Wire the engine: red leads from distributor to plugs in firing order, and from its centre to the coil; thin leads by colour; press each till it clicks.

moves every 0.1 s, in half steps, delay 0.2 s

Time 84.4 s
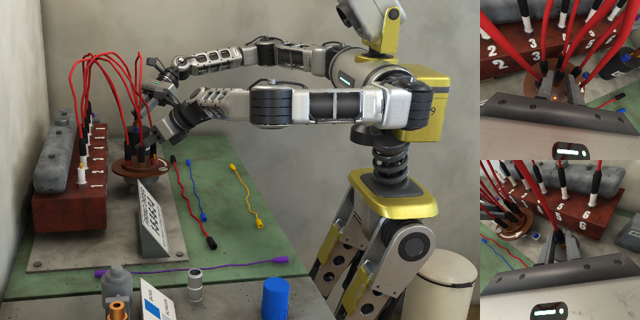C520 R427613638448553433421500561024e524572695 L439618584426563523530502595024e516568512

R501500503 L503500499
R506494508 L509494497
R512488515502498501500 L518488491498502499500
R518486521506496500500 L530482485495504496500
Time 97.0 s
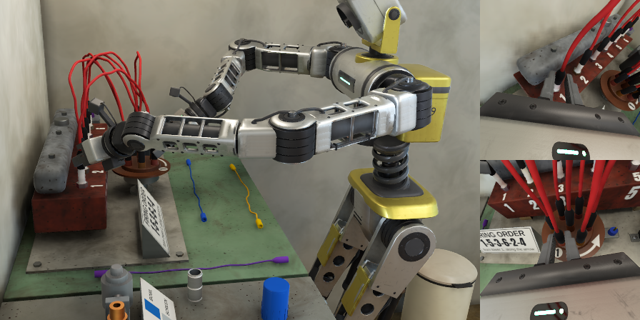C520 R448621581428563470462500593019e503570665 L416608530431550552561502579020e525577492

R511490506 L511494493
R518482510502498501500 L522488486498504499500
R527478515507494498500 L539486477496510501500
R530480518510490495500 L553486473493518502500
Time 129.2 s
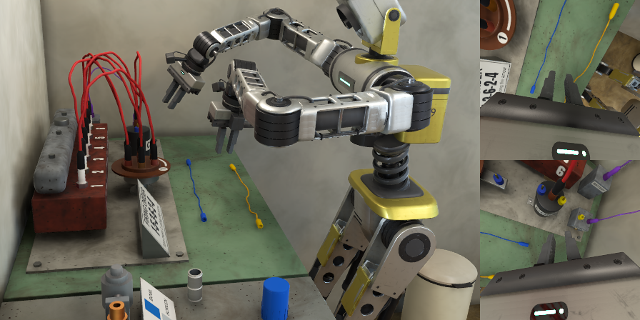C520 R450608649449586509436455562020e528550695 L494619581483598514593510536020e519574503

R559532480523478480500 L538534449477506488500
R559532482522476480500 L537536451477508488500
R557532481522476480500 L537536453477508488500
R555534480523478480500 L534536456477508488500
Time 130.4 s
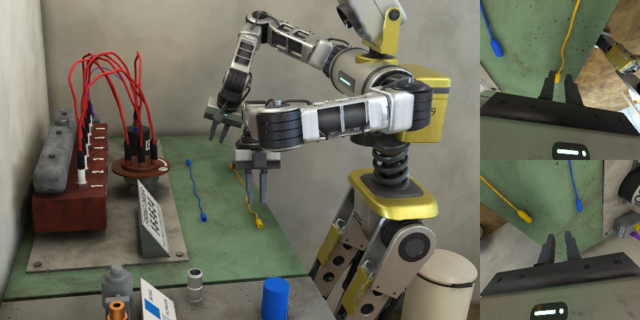C520 R487630638477590538403477497020e514551681 L514641554506594467598500518020e520575502

R536534487521478482500 L500500500500500500500
R530528491518482485500
R521520494512488489500
R512512496506494494500
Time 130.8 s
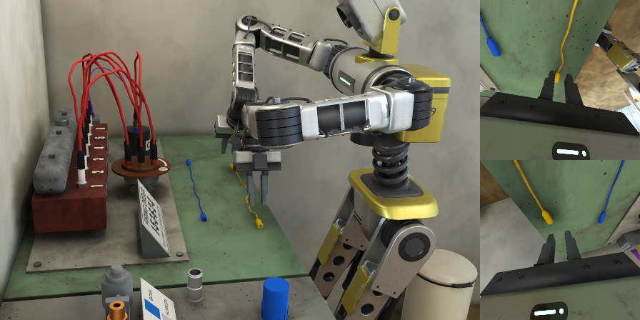C520 R496638635483585549403493478020e507554669 L515642553506594466598500518020e520575502

hold
hold
hold
R501512498 L500506500500508500500
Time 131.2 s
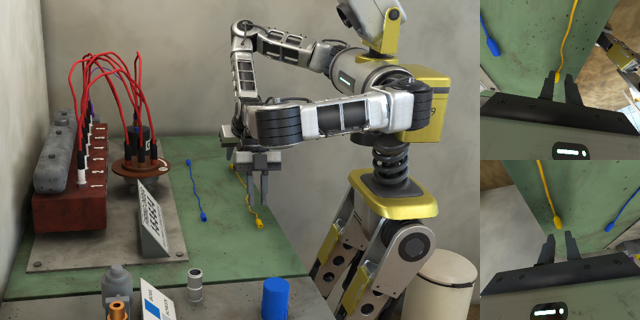C520 R499641634484583554404500472020e504556665 L515642553506594466598500518020e520575502

R503524499 L500516500500516500500
R503534499500498500500 L502526501500518500500
R501534498e495532496 L502532501500516500500
R500524500e499534504 L502530501
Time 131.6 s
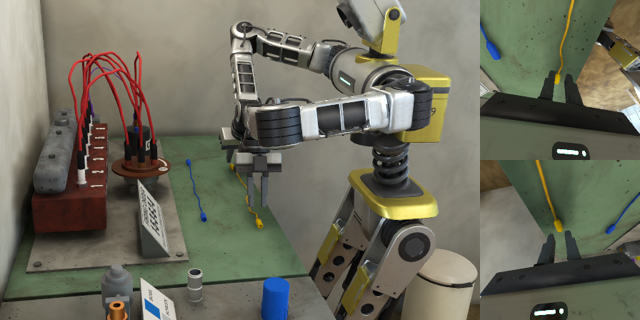C520 R499644634484583553404500472020e504558664 L515643553504594466599500512020e520575502

R500512500e501526509 L500522500
R500504500e501508504 L500510500
Re500500500
hold
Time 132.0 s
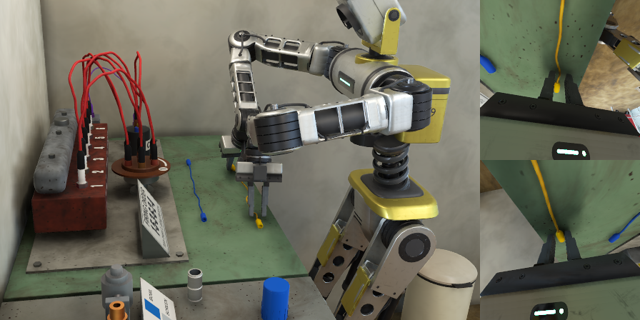C520 R499649633484583553404500471020e503564664 L515649553502594466600500505020e520578503

hold
R500500500500500500480 L500500500500502500480
hold
L500500500500500500500
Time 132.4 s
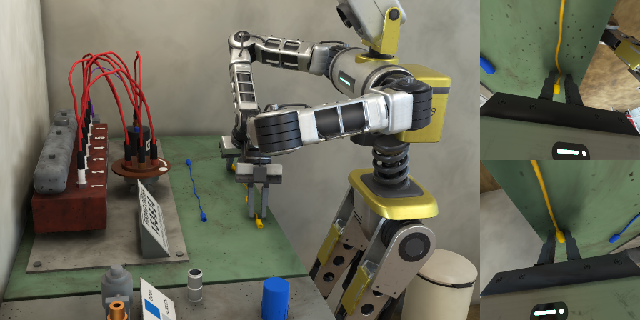C520 R499649633484583553404500471020e503564664 L515650553502594466600500505020e520578503

hold
hold
hold
R501490498 L499490502
R501480498499502502500 L499476502
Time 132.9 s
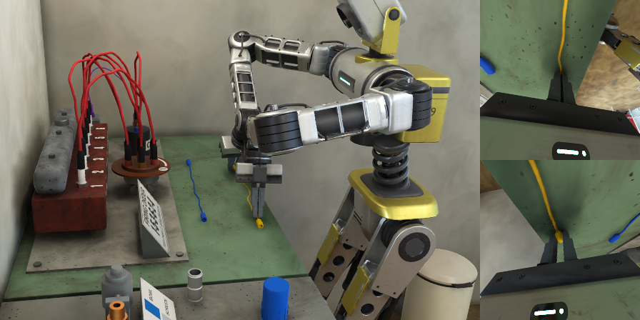C520 R499649633484583553404500471012e503564664 L515650553501594466600500504002e520578503

R499468497495506503500 L497458503506498502500
R497458497490508505500 L496442501511496504500
R494456498483514507500 L496428501518494508500
R492458499478518509500 L494422500524490510500
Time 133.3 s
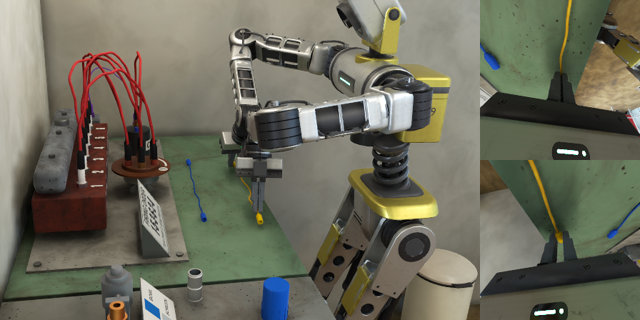C520 R499645633484584552404498473012e504562666 L515645554501594467600501505002e520576502

R491462503475520513500 L489424503526490511500
R488464504475520513500 L484430505526490511500
R483464507473520512500 L480438515528490511500
R480466510473522512500 L476444521528490511500
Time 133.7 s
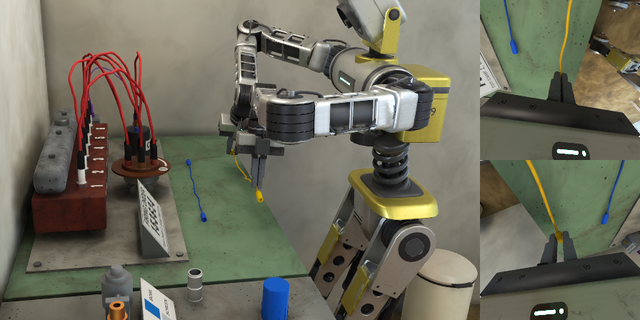C520 R498636633483590541402488486012e510557677 L513628554496599483599506512002e524568492

R477468511473522512500 L470450528528490511500
R475470513473522512500 L464454532528488511500
R472472516473520512500 L461462540528488511500
R469474517474520515500 L457468547528490511500
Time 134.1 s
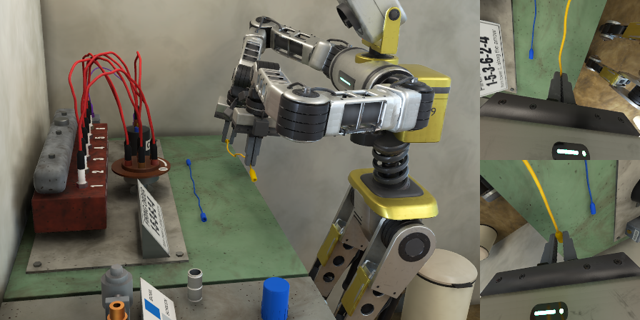C520 R493628635480595524403478506012e520556689 L508616558487599504597511521002e529565485

R464474520474520515500 L453472554528490511500
R461476523473520512500 L449478557528490511500
R458478524473522512500 L447482563528490511500
R456482525473522512500 L447486564528488511500
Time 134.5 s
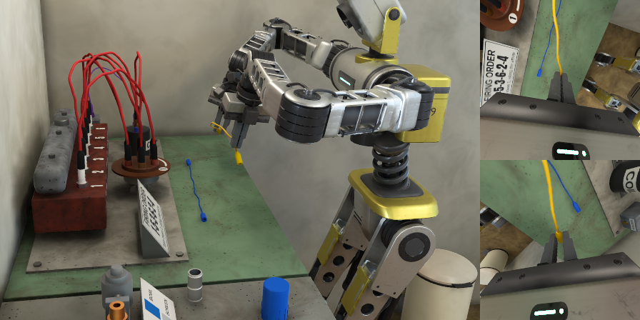C520 R487622639473596508408472526012e531558699 L498608568478595523594514532002e528566486

R451482528472520514500 L446488566528490511500e482514528
R448484531472520514500 L446492568525490513500e481512532
R445486532474520515500e529510514 L446494568523490512500
R441488533474520515500 L446496568524490510500
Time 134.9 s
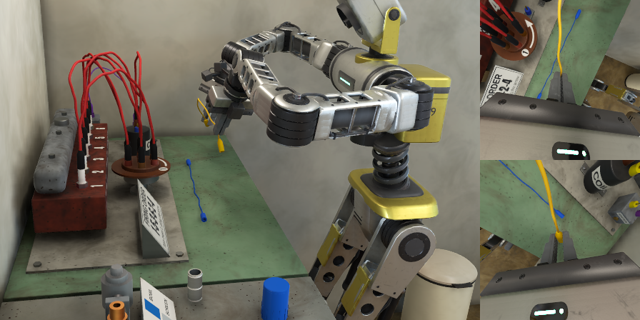C520 R477618644464593493416472546012e540562705 L487605582468586540590514542002e524569492

R438490534472520514500 L446498568524490510500
R435494537473520512500 L446500568524492510500
R430496538472520514500 L445498570524492510500
R429500537472520514500 L445498570522490509500
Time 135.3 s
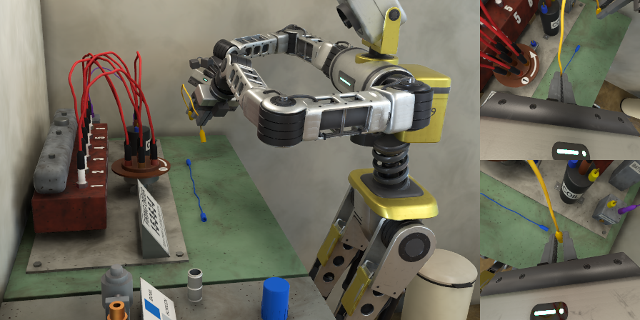C520 R464615652453586481427475564012e545564708 L475604597458575551585512551002e520573501

R425502536474520515500 L445498570522490509500
R421504535474522515500 L447498569522492509500
R417508534474522515500 L447496569522492509500
R415512533473520516500 L447496569522490509500
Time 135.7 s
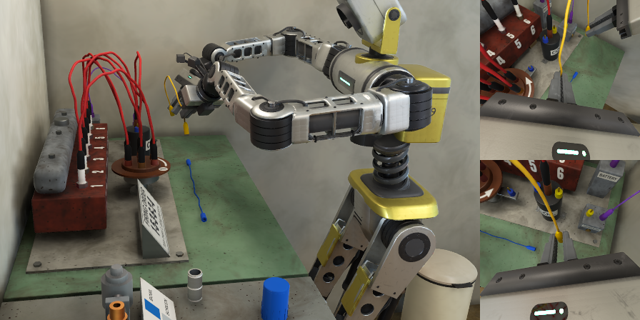C520 R448615660441576472440483579012e544566707 L463603613450563560581508559002e517579513

R417516527476520515500 L450496568522490509500
R423518521478518514500e454510472 L454494561520492509500
R441514512484514511500 L466494544515494505500
R462510506489510507500 L478496528509496503500
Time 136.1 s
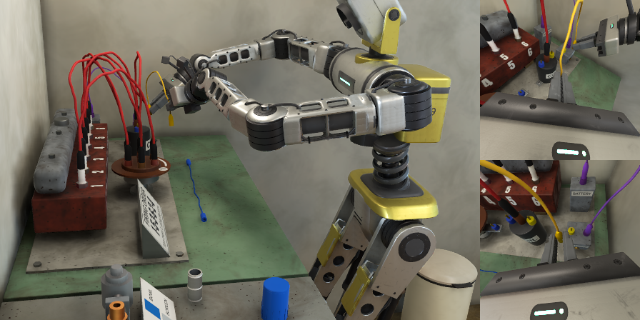C520 R430618667429563468455494589012e536568704 L451603628442548566576503565002e516584528

R482506503 L489498513
hold
R501500498 L500500500
hold
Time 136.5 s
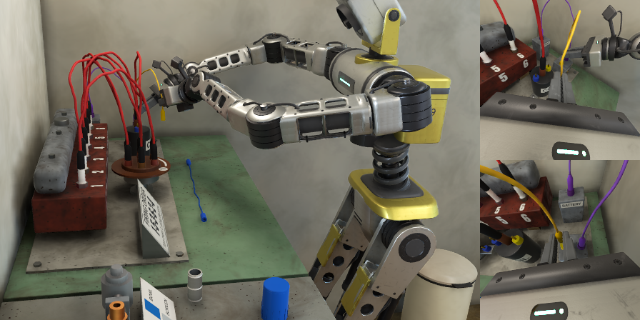C520 R420620669423556469462500593012e531570700 L446602635439541567574500567002e517586536

hold
hold
hold
hold
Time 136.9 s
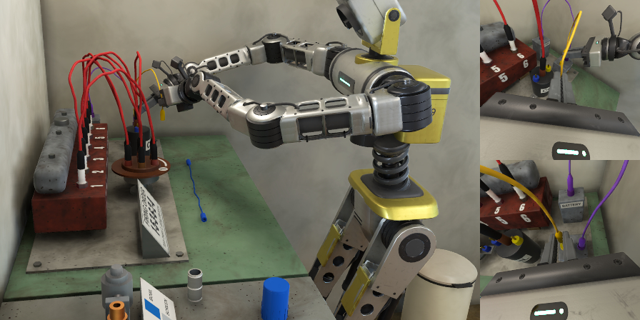C520 R420620669423556469462500593012e531570700 L446602635439541567574500567002e517586536

hold
hold
hold
hold
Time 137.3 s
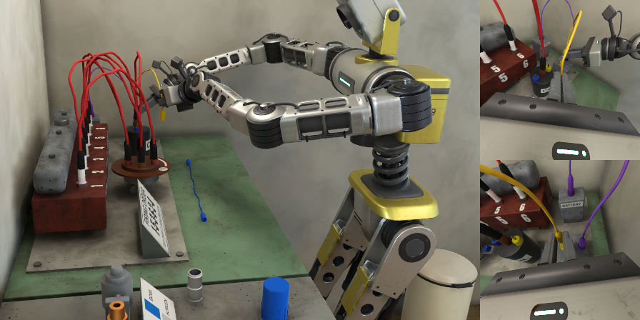C520 R420620669423556469462500593012e531570700 L446602635439542567574500567002e517585536

hold
hold
hold
R500510500
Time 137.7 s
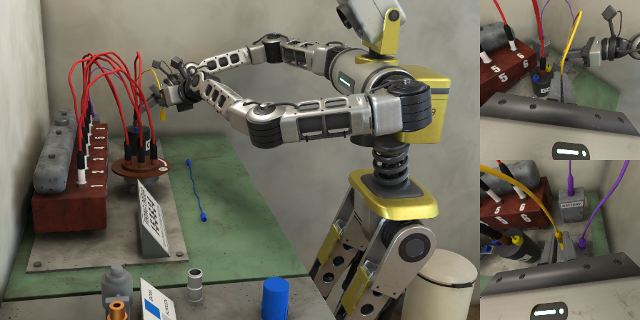C520 R420620669423556469462500593012e531570700 L446602635439542567574500567002e517585536

R498520499497500501500
R498528499
R500532500
R500534500 L500500500502500501500
